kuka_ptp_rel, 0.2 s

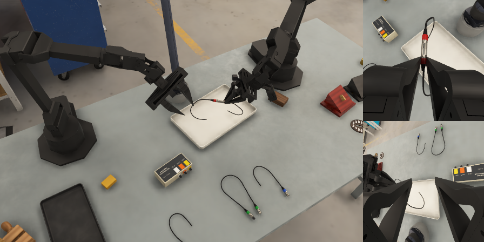R joints 68 -8 109 -18 40 -111, 266 -78 227, 43 52 -74, 26 -85 -45, 38. L joints 51 -2 116 41 49 89, 232 97 150, -16 -60 -78, -89 43 -15, 8. Camera 843 -341 938, -58 25 -77, 39 92 0

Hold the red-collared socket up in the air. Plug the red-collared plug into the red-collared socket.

R: PTP_REL {A1 0.00, A2 -0.06, A3 0.11, A4 0.01, A5 0.02, A6 0.00}
L: PTP_REL {A1 4.01, A2 -1.91, A3 2.44, A4 -6.43, A5 -3.18, A6 23.54}
L: GRIP(0.0)
